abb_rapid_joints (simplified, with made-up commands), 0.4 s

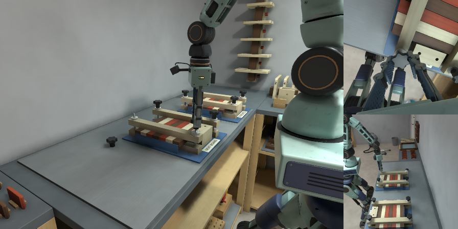R joints 22 10 7 134 -1 35 -40, 351 -88 146, 2 0 -100, 43 -90 0, 35. Torso joints 365. Base. Camera 147 590 401, 38 -87 -32, -92 -40 0
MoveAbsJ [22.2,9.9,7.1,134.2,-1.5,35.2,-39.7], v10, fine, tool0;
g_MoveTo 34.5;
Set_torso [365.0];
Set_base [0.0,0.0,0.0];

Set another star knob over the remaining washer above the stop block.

MoveAbsJ [20.3,10.6,4.4,135.3,0.6,32.7,-25.9], v30, fine, tool0;
g_MoveTo 0.0;
Set_base [0.0,-0.1,0.0];
